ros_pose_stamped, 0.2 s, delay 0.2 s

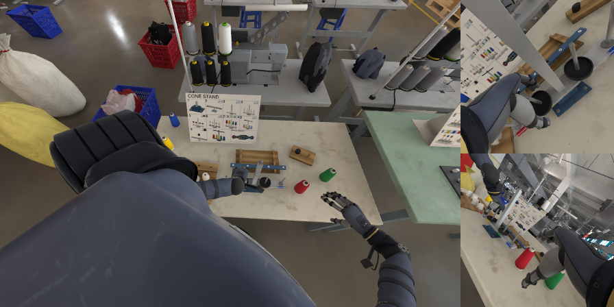R 493 -154 167, 12 59 -80, 20 77 60, 96, tips 15 -12 123, 21 106 124, 4 106 125, -13 107 122, -28 104 102. L 367 213 59, 1 -4 -100, -87 -50 2, 74, tips 15 -2 124, 24 -91 125, 6 -91 125, -10 -40 65, -22 -39 59. Base. Head 44 60. Camera 98 46 889, 36 35 -87, 70 -72 0
right_pose: {position: {x: 0.4929, y: -0.1537, z: 0.1669}, orientation: {x: 0.116, y: 0.942, z: 0.315, w: 0.024}}
right_gripper: {position: 0.0960}
right_thumb: {thumb_x: 0.0150, thumb_y: -0.0120, thumb_z: 0.1231}
right_index: {index_x: 0.0211, index_y: 0.1057, index_z: 0.1242}
right_middle: {middle_x: 0.0040, middle_y: 0.1063, middle_z: 0.1253}
right_ring: {ring_x: -0.0125, ring_y: 0.1067, ring_z: 0.1216}
right_little: {little_x: -0.0281, little_y: 0.1044, little_z: 0.1022}
left_pose: {position: {x: 0.3672, y: 0.2135, z: 0.0590}, orientation: {x: 0.865, y: -0.501, z: 0.013, w: 0.017}}
left_gripper: {position: 0.0743}
left_thumb: {thumb_x: 0.0149, thumb_y: -0.0019, thumb_z: 0.1244}
left_index: {index_x: 0.0242, index_y: -0.0913, index_z: 0.1253}
left_middle: {middle_x: 0.0064, middle_y: -0.0911, middle_z: 0.1252}
left_ring: {ring_x: -0.0096, ring_y: -0.0403, ring_z: 0.0650}
left_little: {little_x: -0.0217, little_y: -0.0394, little_z: 0.0587}
base: {forward: 0.0000, left: 0.0000, turn_left: 0.000}
head: {pan: 0.769, tilt: 1.048}

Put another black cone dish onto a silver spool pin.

right_pose: {position: {x: 0.4926, y: -0.1536, z: 0.1671}, orientation: {x: 0.116, y: 0.942, z: 0.315, w: 0.024}}
right_thumb: {thumb_x: 0.0149, thumb_y: -0.0120, thumb_z: 0.1231}
left_pose: {position: {x: 0.3670, y: 0.2139, z: 0.1135}, orientation: {x: 0.865, y: -0.500, z: 0.014, w: 0.017}}
left_thumb: {thumb_x: 0.0147, thumb_y: -0.0021, thumb_z: 0.1244}
left_index: {index_x: 0.0242, index_y: -0.0915, index_z: 0.1252}
left_middle: {middle_x: 0.0064, middle_y: -0.0903, middle_z: 0.1254}
left_ring: {ring_x: -0.0097, ring_y: -0.0403, ring_z: 0.0652}
left_little: {little_x: -0.0213, little_y: -0.0396, little_z: 0.0584}
base: {forward: 0.0001, left: 0.0000, turn_left: 0.000}
head: {pan: 0.767, tilt: 1.047}
